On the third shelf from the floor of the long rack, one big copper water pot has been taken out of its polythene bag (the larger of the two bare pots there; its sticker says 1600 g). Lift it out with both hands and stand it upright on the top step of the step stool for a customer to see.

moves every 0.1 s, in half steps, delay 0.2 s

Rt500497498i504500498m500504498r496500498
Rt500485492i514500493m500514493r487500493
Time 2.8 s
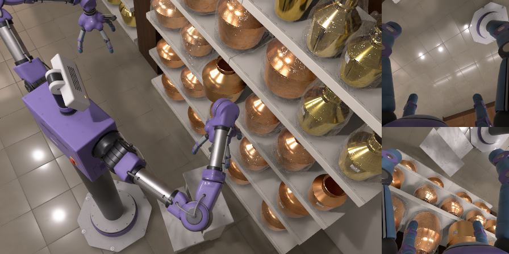C559 R550829427500600500465500594195t500390679i609500679m500609679r391500679 L398829582500600500573500432195t500610679i610500679m500390679r390500679

Ri515500492m500515492r487500493
Ri515500492m500515492r489500494
Ri514500491m500514491
Ri514500491m500514491
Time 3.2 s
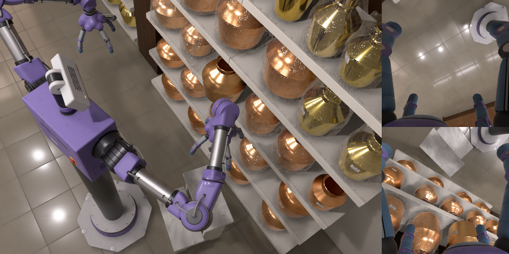C559 R550829427500600500465500594195t500377672i622500673m500622673r379500673 L398829582500600500573500432195t500610679i610500679m500390679r390500679

Ri512500491m500512491
hold
hold
hold
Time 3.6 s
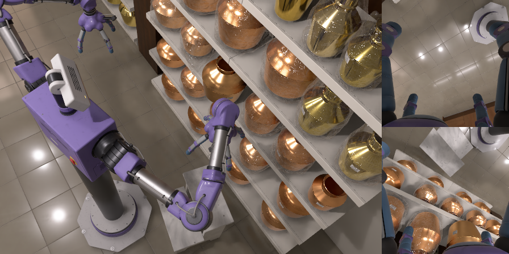C559 R550829427500600500465500594195t500375671i638500662m500638662r376500671 L398829582500600500573500432195t500610679i610500679m500390679r390500679

R505504503501498498500 L491498499496496501500t500495500i495500500m500505500r505500500
R511510507503494495500 L482496497492492502500
R516514512503492495500 L474496496488486502500t500496500i495500500m500505500r505500500
R521518513504490493500 L467496493484482503500t500497500i496500500m500504500r504500500
R524520518503486491500 L458496494478478505500t500497500i495500500m500505500r505500500
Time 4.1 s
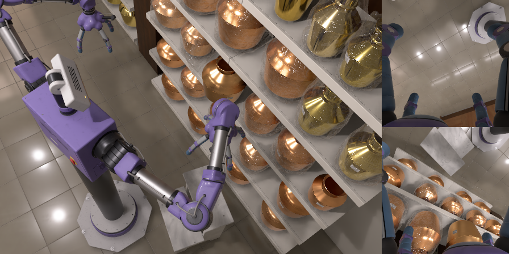C559 R551830428501600501463500593195t500375671i639500661m500639661r375500671 L396829582499600498575499434191t500606679i605500679m500395679r395500679

R525524522505484488500 L452496494475474508500t500497500
R529528527507484488500 L451498492473472508500t500497500
R532530530506482486500 L455500489473472508500t500495502i491500502m500509502r509500502
R533530532506480486500 L459504489473472508500t500499500i501500500m500499500r499500500
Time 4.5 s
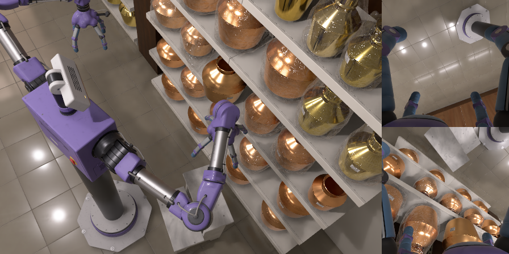C559 R556835432507600504455499589195t500375671i639500661m500639661r375500671 L388828580499599483585492447182t500602679i600500679m500400679r400500679

R531530534507480483500 L464506490473472508500t500495501i491500502m500509502r509500502
R530528537507480483500 L468508491473470508500t500502499i504500499m500496499r496500499
R528528535507480483500 L472512492473472508500t500502499
R526526538508480485500 L481516493473472508500
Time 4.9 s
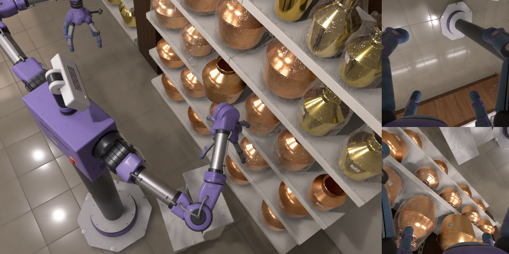C559 R564841439516598511442500582195t500375671i639500661m500639661r375500671 L379828577500593464594487468174t500598680i596500680m500404680r404500680

R524524537506480486500 L488516493473472508500
R520524538507480483500 L496520493473472508500
R521524540507480483500 L502522493475474506500
R515520535506480486500 L505522494476476505500
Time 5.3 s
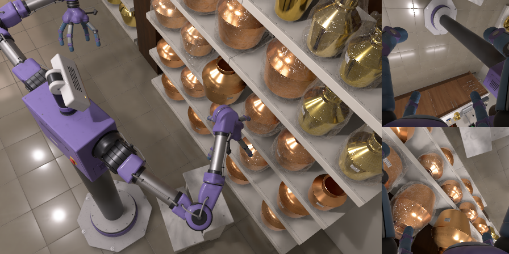C559 R569846447524595520431503572195t500375671i639500661m500639661r375500671 L376831575506585448599488491179t500599679i599500679m500401679r401500679

R513516536507484488500 L512522498478478505500
R512516532507484488500 L518522499479478506500
R509518537508482485500 L529524498476476505500
R508518541508480485500 L540530502475474506500
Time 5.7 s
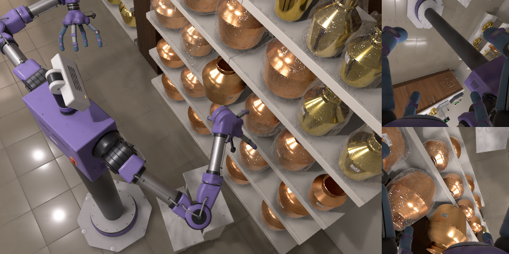C559 R573851454531591528422508562195t500375671i639500661m500639661r375500671 L377835574514575436599492512179t500600679i599500679m500401679r401500679

R507518544508480485500 L554536505473472506500
R507518544508480485500 L563536502471472507500
R503516543508480485500 L567534500473472506500
R499514544508478485500 L572534503474472504500
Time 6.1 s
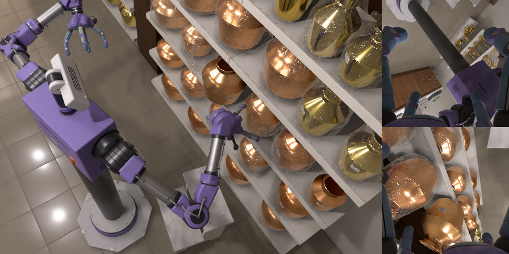C559 R575854463535586537415513551195t500375671i639500661m500639661r375500671 L385840574524564427595500531179t500600679i599500679m500401679r401500679

R496514543510478484500 L581534505474470504500
R494514544510480484500 L590534508475470506500
R493514544508480485500 L599534508476470505500
R490512543508478485500 L603532508476472503500
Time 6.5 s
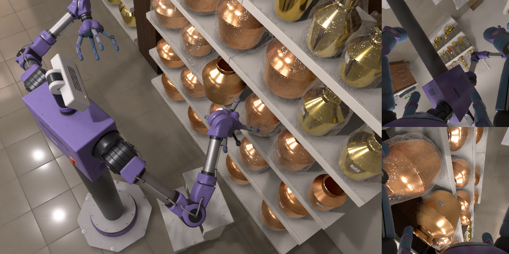C559 R576857472537580547410520537195t500375671i639500661m500639661r375500671 L401847574538550422586512549179t500600679i599500679m500401679r401500679

R488510541510478484500 L607530507476472503500
R486510542510480484500 L609528507476472505500
R481510541508480485500 L609524507478472505500
R479508542508478485500 L611522506480472504500
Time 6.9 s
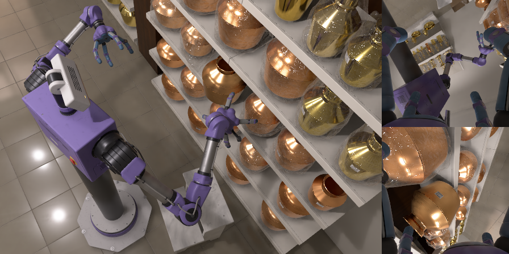C559 R574860481538573557407529524195t500375671i639500661m500639661r375500671 L422853575551537423574526562179t500600679i599500679m500401679r401500679

R479508540508478485500 L610520504480474502500
R476508539510478484500 L610518504480474502500
R472508538510480484500 L610514504482474503500
R469508537509480487500 L611512502482474503500
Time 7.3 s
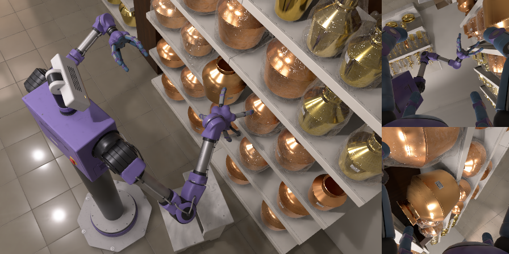C559 R570861491536565567408539512195t500375671i639500661m500639661r375500671 L446858576563527428561539568179t500600679i599500679m500401679r401500679

R469506537509478487500 L611510500482476503500
R467506535508478485500 L610508498482476503500
R466506533508480485500 L611504495482476503500
R464504532509480487500 L610502496482476503500
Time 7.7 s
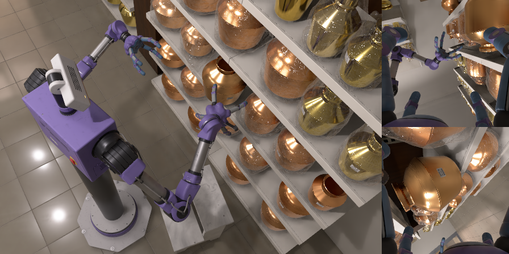C559 R563862499532557576412548500195t500375671i639500661m500639661r375500671 L470860576574519435549551571179t500600679i599500679m500401679r401500679

R469504528507482489500 L609502494483476505500
R472504523505484490500 L603500494485476505500
R474504518506486492500 L588498494486480502500
R477502515504488493500 L570496495490484501500
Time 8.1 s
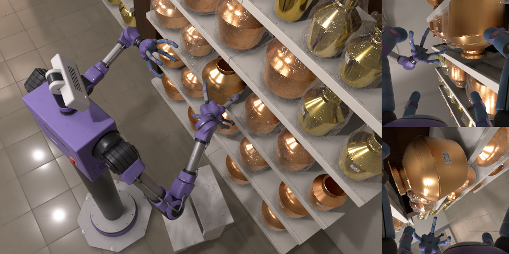C559 R556863506526550582418557491195t500375671i639500661m500639661r375500671 L493861575582513445536563569179t500600679i599500679m500401679r401500679

R481500512505490494500 L555496496492486502500
R486500510503492497500 L539498497494488502500
R493502504 L520498498
hold
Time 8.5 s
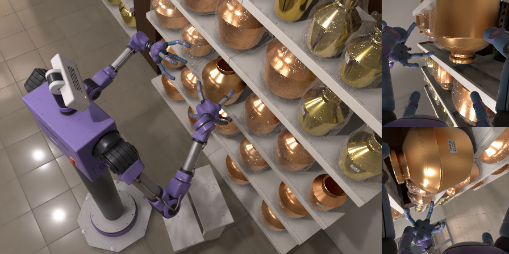C559 R551863510522546586423563486195t500375671i639500661m500639661r375500671 L509860573588510453527570566179t500600679i599500679m500401679r401500679

R500500500500500500500
hold
hold
R504500507 L502502501
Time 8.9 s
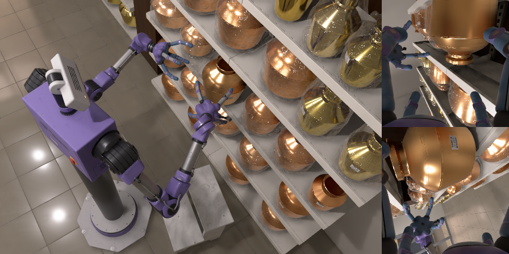C559 R550864510520545587424563485195t500375671i639500661m500639661r375500671 L512860573589510456525570566179t500600679i599500679m500401679r401500679

R509500516 L507502502
R516500526 L515500502
R523500535500498500500 L519498500
R531500547500496500500 L525500501
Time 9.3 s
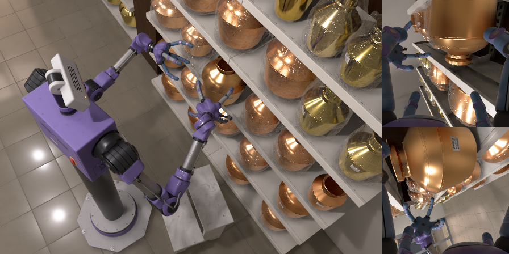C559 R552864512520545587424563485195t500375671i639500661m500639661r375500671 L513860573589510456525570567179t500600679i599500679m500401679r401500679

R537500558500494500500 L532502501
R541500565500492500500 L540500502
R544500570500490500500 L547500502
R546500574500488500500 L553498503
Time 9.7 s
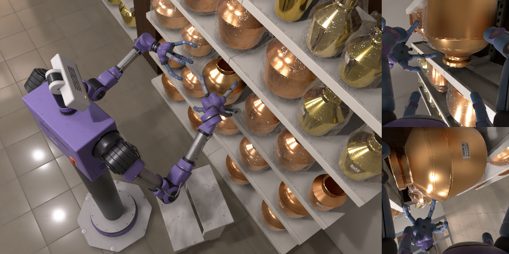C559 R558864523517545588424563482195t500375671i639500661m500639661r375500671 L519860573589510456525570566179t500600679i599500679m500401679r401500679

R544500576500488500500 L559500503
R539498574499492498500 L561500502
R534498569 L561500502
R524500559500500500500 L557498503
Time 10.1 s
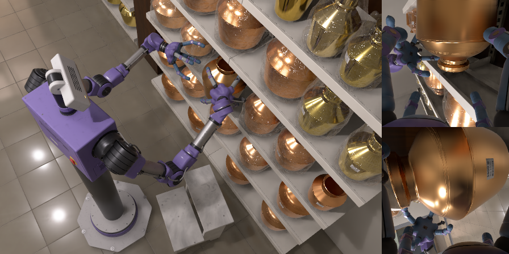C559 R566864537509545589426563476195t500375671i639500661m500639661r375500671 L529860574589510455526570566179t500600679i599500679m500401679r401500679

R517500549 L551498503
R511500536 L540500502
R508500527 L530500501
R505500515 L517500501
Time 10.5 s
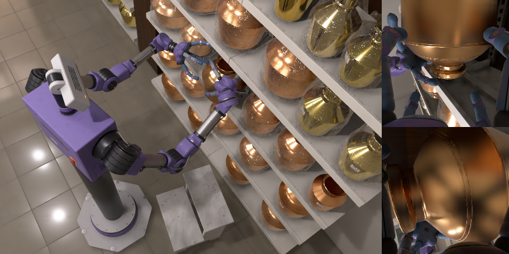C559 R572864551507545589427563474195t500375671i639500661m500639661r375500671 L542860574589510455526570566179t500600679i599500679m500401679r401500679

L507500502
hold
Ri501500499m500501499 L500500500
Rm501502499 L500500500
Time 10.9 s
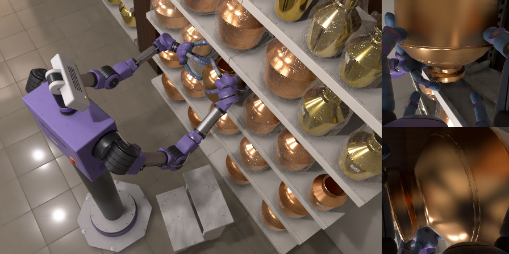C559 R573864553508546588427563474195t500375671i640500661m500640661r375500671 L546860575589510456525570566179t500600679i599500679m500401679r401500679

Ri502500499
hold
Rt500487491i501501500m500499501r518500508
Rt500505503i499500501m499496502
Ri498500501m498494503r518500507
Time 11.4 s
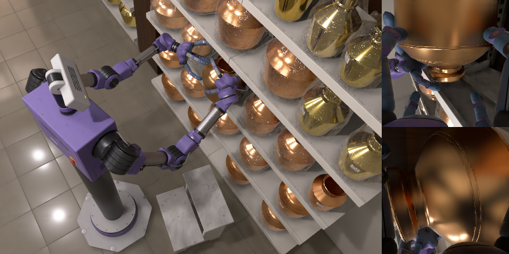C559 R573864553508546588427563474195t500375671i642500659m501643659r376500671 L546860575589510456525570567179t500600679i599500679m500401679r401500679

Rt500525514m497494504r518500506
Rt500527513i497500502r515500505
Rt500528511i496500502m499499500r514500504
Rt500529509i496500503m501501500r514500504
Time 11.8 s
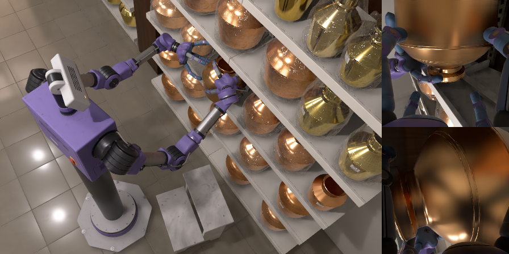C559 R573864553508546589427563474195t500388678i641500660m499638661r400500681 L546860575589510456525570567179t500600679i599500679m500401679r401500679

Rt500530506i496500502m502503499r514499503
Rt500530505m504504498r515496503
Rt500530504i499500501m504502499
Rt500530502i503500498m503498501
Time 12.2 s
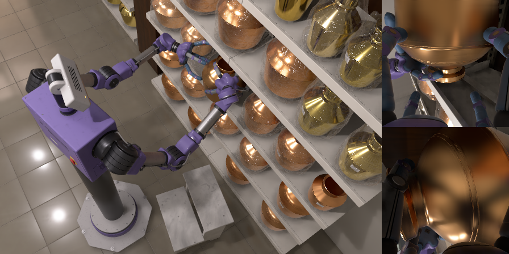C559 R573863553508545589426563475195t500414688i638500662m500642659r407506683 L546860575589510456525570567179t500600679i599500679m500401679r401500679

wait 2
Rm497497502
Rm495495503 L502500499
Rm493495503 L509500495
Rm494494503 L517500493
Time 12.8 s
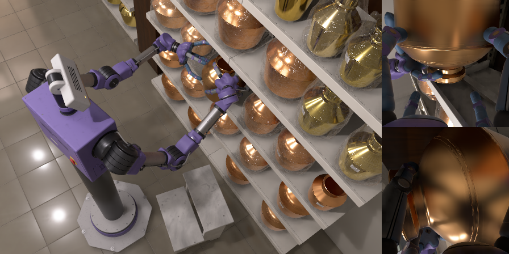C559 R573863553509545589426563475195t500419690i639500661m502642659r407509683 L546860575589510456525570567179t500600679i599500679m500401679r401500679

L520498490
R496500501m499494503 L519496488
R494494502 L515490487
R492486500 L509484487t500496501
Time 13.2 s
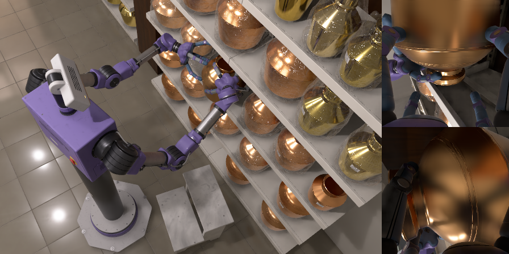C559 R573863553509546589427563475195t500419690i639500661m497640660r407508683 L547860574589511456524570567181t500602678i601499678m500401679r401500679

R487480498 L502478485i496500501
R482474495 L495476483t500493502i494499502
R477472494 L490476482i492499502
R477476494 L488480483t500490503i491499503
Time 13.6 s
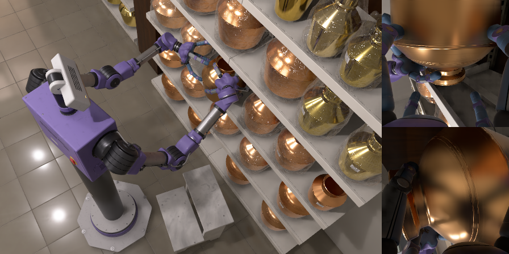C559 R573863552509546588426562475195t500419690i639500661m497639661r410511684 L548858573589513456523570567184t500605677i605501677m500401679r401500679

R479482494 L490486482t500492503i492499503
R482484495 L493488485t500491502i489499503m500505501r505500501
Lt500490502i487499503m500509501r508500501
L503490491
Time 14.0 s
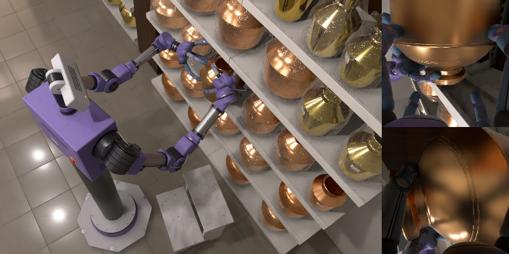C559 R570860551509547588426562475195t500419690i639500661m498639661r410511684 L545856571589513457523570568184t500605678i605501678m500401679r401500679

Li488500503m500504501
Lr502500501
Li488501503
hold
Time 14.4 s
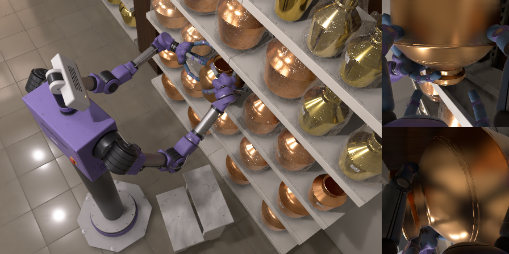C559 R569860550509547588426562474195t500419690i639500661m498639661r410511684 L544856571589513457523570568176t500604678i604500678m500409681r409500681

Lt500492502i490501503m500499500r499500500
Lt500494502i493501502m500496499r496500499
R485488498 L498490486i494501502m500495499r495500499
R474486491 L487490479t500495502m500495499r495500499
R463486480504496499500 L474488468i495499501
R455484470504494499500 L464488459498500494500r497500499
R445482456504492499500 L455488443498498494500r499500500
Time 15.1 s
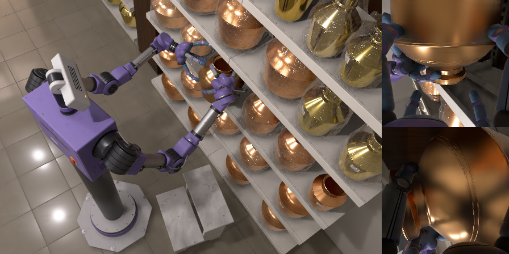C559 R568860549509547588426562475195t500419690i639500661m498639661r410511684 L543856569589513457523570567182t500606678i605502678m500404680r405500680

R437482446504490499500 L445488429498496494500t500492502i492498502m500501500r501500500
R432484435502490501500 L438490421498496494500t500489502i489499503m500505501r505500501
R426490430502492501500 L434494415i487499503m500506501r507500501
R425500431504498501500 L436504421496504495500r505500501
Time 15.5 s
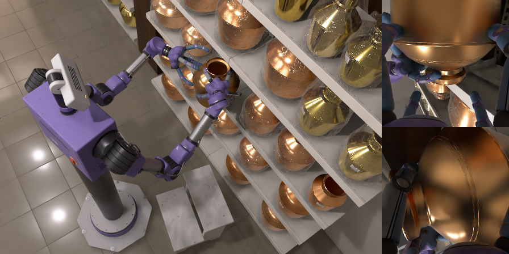C559 R558859540507546588427563473195t500420690i639500661m498639661r410511684 L533855560591513460520570568183t500606678i605502677m500403680r403500680

R426516435504502501500 L442518434496510495500
R432536443502506499500 L454540445496514495500t500492502i490500503m500499500r499500500
R441556449502510499500 L465560452496516495500t500494502i492500503m500497500r497500500
R449572455504510501500 L472576456496518495500i493501502m500496499r496500499
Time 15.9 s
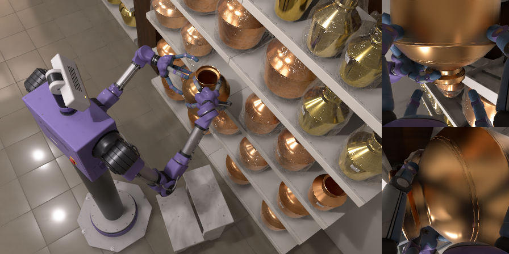C559 R544861525507547588427563473195t500420690i639500661m497639661r410512684 L519857545591513460520570569175t500604678i604501678m500409681r409500681

R458582458504510501500 L481586460496516495500t500495501i493500502m500496499r496500499
R467586460504510499500 L490592461496516495500i494499502m500496499r496500499
R473588460504508499500 L495594462496516495500i495498501
R480590462504510501500 L502594466496514495500t500494502
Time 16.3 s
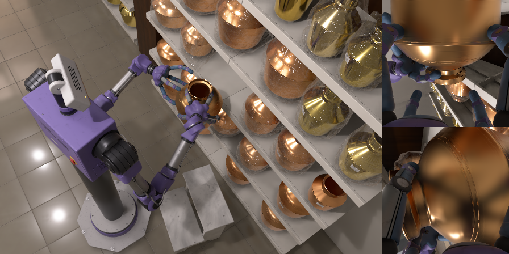C559 R535877515515547587425563480195t500420690i639500661m498639661r410512684 L511873537586513451527570566181t500605678i604502678m500405680r405500680

R484590463504512501500 L508596466496516495500m500498500r498500500
R489590464504512499500 L515596466498518494500i495499502m500499500r499500500
R493590464504512499500 L519594467499518496500t500492502i493499502m500502500r502500500
R499588463504512501500 L524592463497516497500t500488503i488500503m500508501r507500501
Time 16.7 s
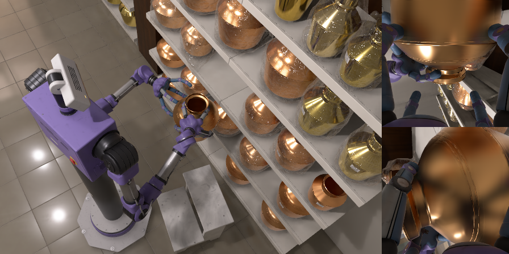C559 R532898506524547585423563487195t500420690i639500661m498639661r411512684 L510894531581512442534570562184t500606677i604501677m500402680r403500680

R502586460502512501500 L528592460497516497500r507500501
R506584452502510499500 L532588453497516497500t500489503
R509580447504508499500 L531584444497514497500
R510574438504504499500 L527576431497512497500t500491502i490501503m500499500r500500501
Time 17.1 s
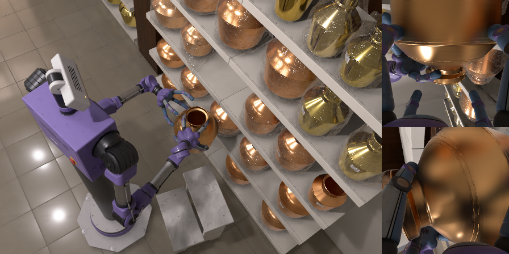C559 R532919498533547582422563496195t500419690i639500661m498638661r411512684 L514915524574512434541570558178t500605678i603500678m500408680r407500680

R512566429 L522566422496510499500t500493502i492501503m500497500r497500500
R509548426 L514548423494512500500t500493502i494501502m500496500r496500500
R506532429502492499500 L503532428492516502500t500494501i496501501m500496499r496500499
R503520436502488499500 L497520434492518502500i498500500m500496499r496500499
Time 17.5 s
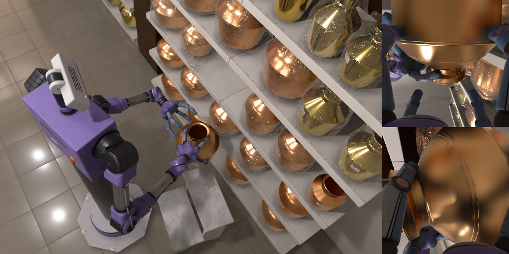C559 R535936484538546580422563500195t500419690i639500661m498638661r411512684 L518932512569512428545571554177t500605678i602501678m500408681r408500681

R501514441504486499500m504503498 L489516436490518503500t500493501i498499500
R498510446504484499500m507505497 L486512440490518503500t500495502i501499500m500496499r496500499
R496508451502484499500m508505497 L482510443492516502500t500494502
R496510459502484499500t500524501r508482502 L482510449492512502500t500493502
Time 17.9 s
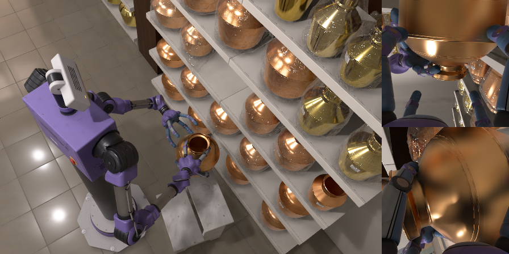C559 R536944469534546582422563497195t500420690i639500661m498639661r411513684 L517939500561511421547575547181t500604677i598501679m500404680r403500680

R498510465504486499500m501499501r507480502 L480510456494510502500t500492502
R505508469504486501500m496494504 L480502470496512499500t500491502
R512506471504488501500 L483496478496512499500t500491502
R521506473502492499500m497495503 L486494488496510501500t500492502
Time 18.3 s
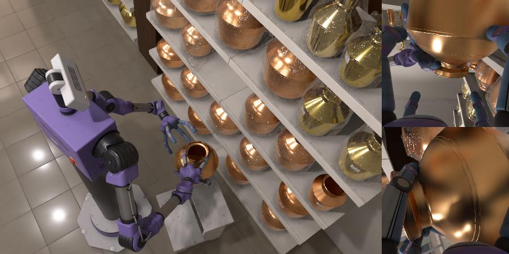C559 R535949459527547584423563490195t500422690i639500661m504645657r412516684 L513943491555510417547579540183t500604678i600500679m500401679r401500679

R522506475502494499500m496495503 L486498490
R516506478m496494503r510482502 L493502496502504501500t500501500
R509504487m496494503 L495506497t500504499
R503500495504500499500m499494504r512484503 L498504499502502501500t500504499
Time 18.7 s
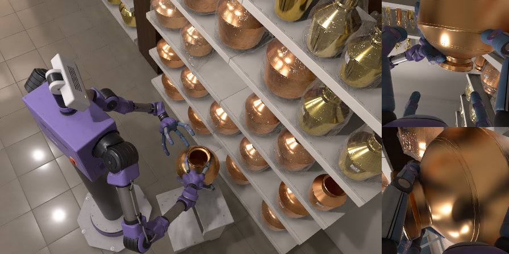C559 R538952452522547586423563485195t500422690i639500661m500642659r411514683 L510943488550509414548580536174t500595680i600500679m500401679r401500679

Rm502494504 Lt500503499
hold
hold
Rt500492498m503499500r496500500
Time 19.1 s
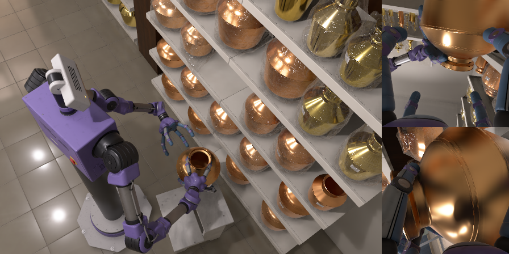C559 R539953451521546586424563485195t500422690i639500661m497641660r409512683 L510944487549511414548580537178t500599679i600500679m500401679r401500679

Rt500475493m505499501r482499495
Rt500476493m506499501r482494495
Rt500475491r482490494
R502508501t500477489m501498501r482495493
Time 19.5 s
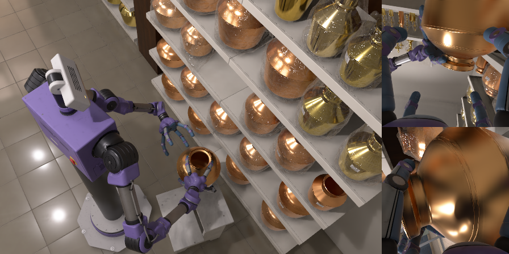C559 R539953451521546586423563485195t500406686i639500661m502641660r399512681 L510944487549511413548580537179t500600679i600500679m500401679r401500679

Rt500483492m498496502r482500492
Rt500493496m494496503r485502492
Rm492496502r488502493
Rm492497502r492501495
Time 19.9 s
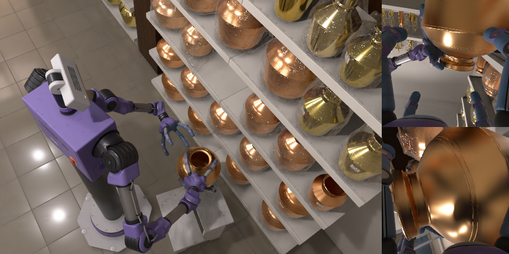C559 R539953451521546587423563485195t500381676i639500661m503640660r380505674 L510944487549511413548580537179t500600679i600500679m500401679r401500679

hold
Rm501498501r498500499
Rt500501501m507499501
Rm510499501
R500502494m510500500 L497498505
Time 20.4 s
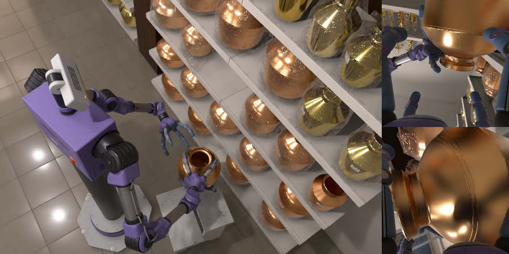C559 R539953451521546587424563485195t500380675i639500661m495639661r367507667 L510944487549511413548580537179t500600679i600500679m500401679r401500679

R497502484m510499500 L495498512
R494500473m506499501 L491496524
R492498461502498499500t500498498m498499500r500499500 L486492538
R491494449504498499500t500490493m493500500r500496499 L478490551
